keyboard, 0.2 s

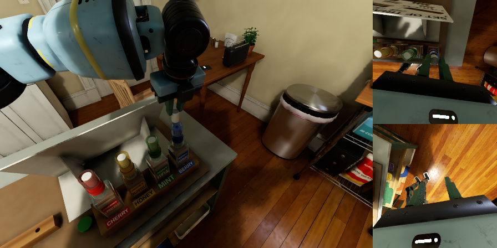R 438 254 204, 0 100 0, 99 0 -16, 49. L -32 272 332, -14 97 22, 86 0 52, 21. Base. Head -1 45. Camera 575, 0 71 71, 100 0 0

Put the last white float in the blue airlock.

L> d1 f3 x6
